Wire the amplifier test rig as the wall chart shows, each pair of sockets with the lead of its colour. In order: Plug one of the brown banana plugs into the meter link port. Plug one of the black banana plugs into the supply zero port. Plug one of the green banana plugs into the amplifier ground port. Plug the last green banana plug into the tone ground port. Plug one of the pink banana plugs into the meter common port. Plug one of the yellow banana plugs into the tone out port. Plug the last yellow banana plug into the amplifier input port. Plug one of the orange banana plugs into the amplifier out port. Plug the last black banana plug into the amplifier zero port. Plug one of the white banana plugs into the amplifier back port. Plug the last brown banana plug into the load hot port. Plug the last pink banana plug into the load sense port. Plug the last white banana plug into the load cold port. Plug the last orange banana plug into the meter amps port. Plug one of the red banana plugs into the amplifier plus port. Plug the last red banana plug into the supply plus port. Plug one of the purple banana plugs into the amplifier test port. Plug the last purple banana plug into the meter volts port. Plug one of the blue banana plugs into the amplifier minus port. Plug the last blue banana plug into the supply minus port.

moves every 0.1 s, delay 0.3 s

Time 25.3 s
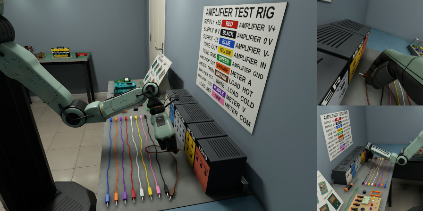C526 R517633414531595504506502400000t519542648i522568650m508553576r486551568e411602434

hold
hold
hold
hold
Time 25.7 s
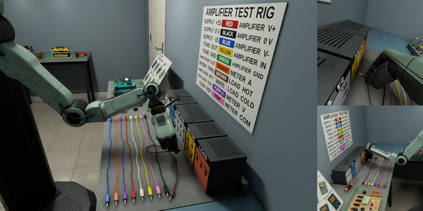C526 R518633414531595503505502400000t520542648i522568650m508554576r486551567e411602435

R505500501500498500500
R509500502500496500500
R510500501
R508500501500499500500
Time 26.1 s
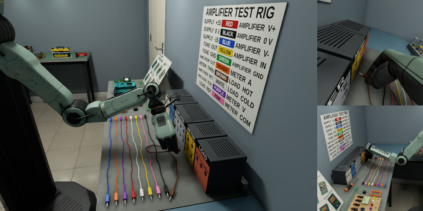C526 R518633414531595503506502400000t520542648i522568650m508554576r486551567e411602435

R507499502
R506500502499500501500
R504500501
Rt503509497i501491497
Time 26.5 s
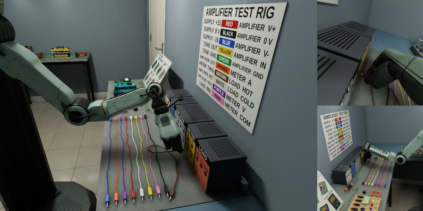C526 R522633415531595504509501400000t520542648i522568650m508554576r486551567e414600435

Rt503511497i501489496
Rt504512496i502488495
Rt504515495i503485494
R504498501500500503500t504517494i503484494
